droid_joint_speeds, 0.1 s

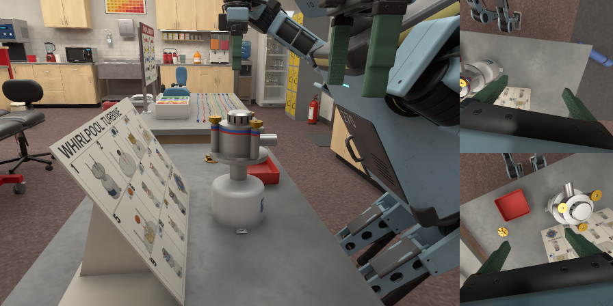R joints 153 10 -88 88 121 -99 80, 432 12 348, 0 0 -100, 0 100 0, 110. L joints 60 121 1 122 130 -100 28, 295 418 347, 0 0 -100, 0 100 0, 110. Torso joints 348. Base. Camera 429 775 375, 2 -95 -32, -100 -3 1

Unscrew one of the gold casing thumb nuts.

[0.01, 0.02, 0.01, 0.03, 0.00, 0.00, 0.01, 0.00, 0.01, 0.01, 0.01, 0.02, 0.02, 0.00, 0.01, 0.00, 0.000, 0.057, 0.089, -0.02]
